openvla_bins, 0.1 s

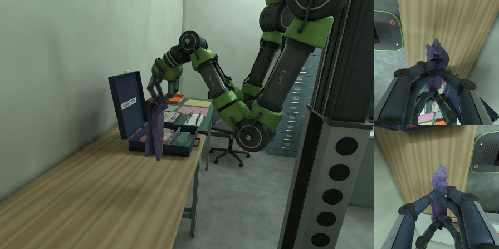R -93 -112 935, -28 93 24, 95 30 -7, 0, tips 0 -5 146, 12 8 145, -12 7 147. L -106 -88 857, -25 87 43, -95 -31 6, 0, tips 0 5 144, 12 -8 143, -12 -4 147. Base. Camera 1356, 5 -95 -31

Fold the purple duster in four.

128 128 128 128 128 128 1 128 128 128 128 128 128 128 128 128 128 128 128 128 128 128 0 128 128 128 128 128 128 128 128 128 126 145 128
